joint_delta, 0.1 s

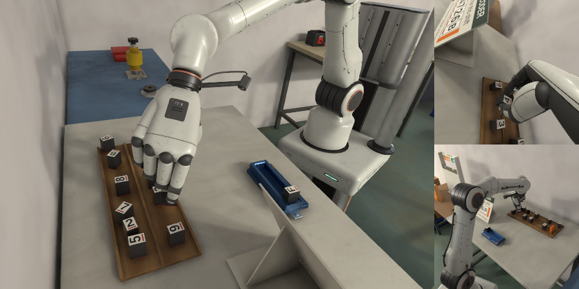R joints 9 19 92 22 51 -88, 718 -14 933, 10 -11 -99, 75 66 1, 3, tips 20 50 176, 26 86 178, 9 62 91, -14 58 81, -31 59 74. Torso joints 393. Base. Camera 966 332 1316, -61 -58 -54, -72 69 7

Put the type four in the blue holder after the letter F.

R483451544465440643497t505521493i501478492m501501499r499501499l500500499
